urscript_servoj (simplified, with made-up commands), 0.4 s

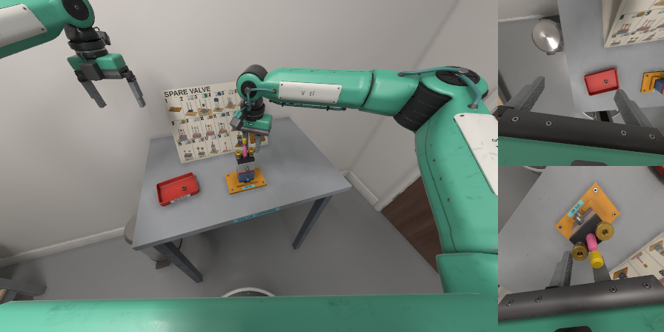R joints 104 20 -96 93 -78 87 -89, 576 -16 164, 0 0 -100, 31 95 0, 28. L joints 124 50 -109 83 110 -100 31, 625 378 302, 0 0 -100, 0 -100 0, 110. Torso joints 588. Camera 136 0 530, 69 -1 -72, -1 -100 0
right: servoj([1.8075, 0.3426, -1.6804, 1.6313, -1.3542, 1.5241, -1.5581])
right: rq_move(189)
left: servoj([2.1582, 0.8792, -1.9040, 1.4472, 1.9167, -1.7438, 0.5371])
left: rq_move(0)
set_torso([0.588])

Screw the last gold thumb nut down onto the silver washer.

right: servoj([1.8400, 0.3442, -1.7217, 1.6384, -1.3255, 1.4945, -1.0897])
right: rq_move(221)
left: servoj([2.1582, 0.8799, -1.9040, 1.4482, 1.9165, -1.7435, 0.5373])
